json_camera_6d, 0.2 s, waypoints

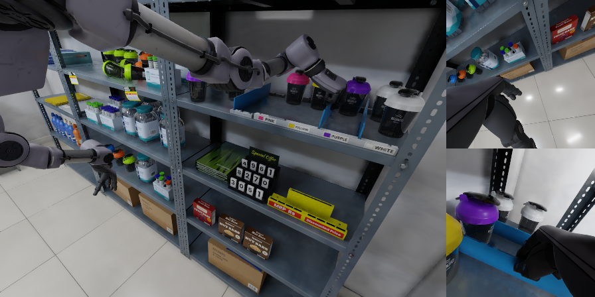R 385 -157 726, 21 72 66, 82 23 -52, 0, tips 15 41 124, 21 54 126, 5 54 125, -12 43 56, -28 40 51. L -559 198 961, -22 97 4, -15 0 -99, 96, tips 15 12 123, 26 -105 124, 5 -106 125, -16 -106 122, -40 -102 103. Base. Camera 1529, 3 -86 -50
{"right": {"position": [0.385, -0.157, 0.726], "rotation": [0.525, -0.650, 0.549, 0.824, 0.228, -0.518], "gripper": 0.000, "thumb": [0.015, 0.041, 0.124], "index": [0.021, 0.054, 0.126], "middle": [0.005, 0.054, 0.125], "ring": [-0.012, 0.043, 0.056], "little": [-0.028, 0.040, 0.051]}, "left": {"position": [-0.559, 0.198, 0.961], "rotation": [0.964, 0.225, -0.144, -0.149, 0.003, -0.989], "gripper": 0.096, "thumb": [0.015, 0.012, 0.123], "index": [0.026, -0.105, 0.124], "middle": [0.005, -0.106, 0.125], "ring": [-0.016, -0.106, 0.122], "little": [-0.040, -0.102, 0.103]}, "base": [0.000, 0.000, 0.000]}

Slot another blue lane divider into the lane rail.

{"right": {"position": [0.384, -0.152, 0.727], "rotation": [0.523, -0.664, 0.534, 0.824, 0.231, -0.518], "gripper": 0.000, "thumb": [0.021, 0.074, 0.107], "index": [0.019, 0.032, 0.115], "middle": [0.005, 0.038, 0.116], "ring": [-0.012, 0.043, 0.056], "little": [-0.027, 0.040, 0.051]}, "left": {"position": [-0.559, 0.198, 0.961], "rotation": [0.964, 0.225, -0.144, -0.149, 0.003, -0.989], "gripper": 0.096, "thumb": [0.015, 0.012, 0.123], "index": [0.026, -0.105, 0.124], "middle": [0.005, -0.106, 0.125], "ring": [-0.016, -0.106, 0.122], "little": [-0.040, -0.102, 0.103]}, "base": [0.000, 0.000, 0.000]}
